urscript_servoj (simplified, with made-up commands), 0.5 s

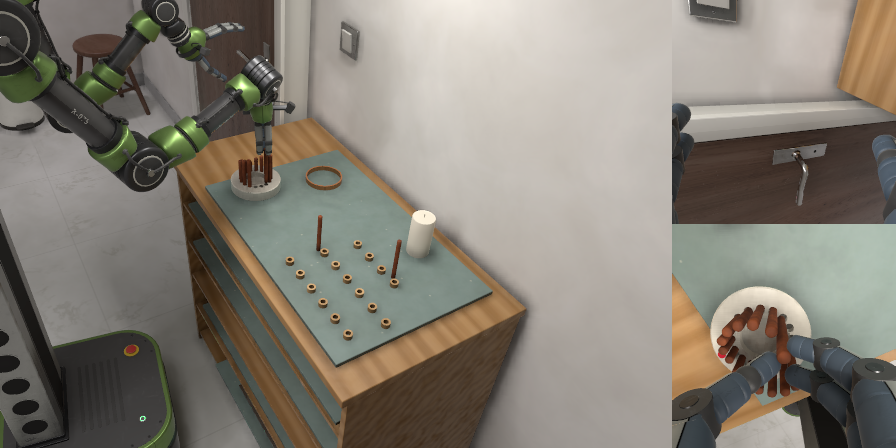R joints -23 26 86 30 -88 128, 588 46 1016, 2 -5 -100, -19 -98 4, 3, tips 0 -11 145, 12 11 147, -12 7 146. L joints 12 2 132 0 -106 0, 576 327 1161, 91 19 -38, -37 -8 -93, 126, tips 0 75 145, 12 -74 147, -12 -74 147. Torso joints 731. Base. Camera 229 -1209 1825, 33 70 -63, 92 -37 6
right: servoj([-0.4020, 0.4499, 1.4999, 0.5151, -1.5292, 2.2422])
right: rq_move(249)
right: set_thumb([0.000, -0.011, 0.145])
right: set_index([0.012, 0.011, 0.147])
right: set_middle([-0.012, 0.007, 0.146])
left: servoj([0.2128, 0.0372, 2.3054, 0.0049, -1.8530, 0.0034])
left: rq_move(0)
left: set_thumb([0.000, 0.075, 0.145])
left: set_index([0.012, -0.074, 0.147])
left: set_middle([-0.012, -0.074, 0.147])
set_torso([0.731])
set_base([0.000, 0.000, 0.0000])

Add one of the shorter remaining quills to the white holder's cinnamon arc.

right: servoj([-0.3964, 0.4419, 1.5018, 0.5175, -1.5264, 2.2347])
right: rq_move(253)
right: set_thumb([0.000, -0.010, 0.145])
right: set_index([0.012, 0.009, 0.146])
